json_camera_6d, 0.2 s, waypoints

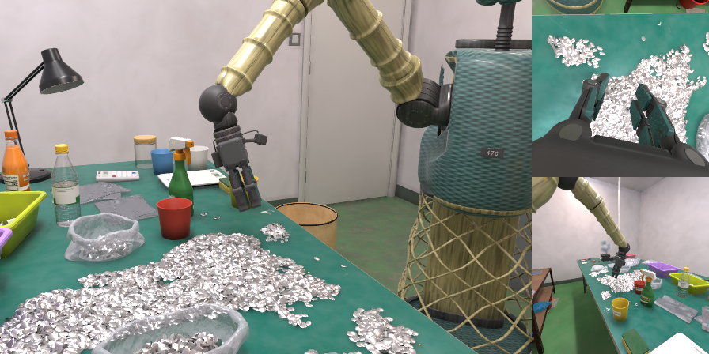R -40 53 1133, 30 95 13, -1 14 -99, 46. Camera 485, 2 -96 -27
{"arm": {"position": [-0.040, 0.053, 1.133], "rotation": [0.954, -0.294, -0.050, -0.008, 0.141, -0.990], "gripper": 0.046}}

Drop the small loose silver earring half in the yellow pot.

{"arm": {"position": [0.052, 0.076, 1.098], "rotation": [0.873, -0.431, -0.229, -0.184, 0.143, -0.972], "gripper": 0.046}}
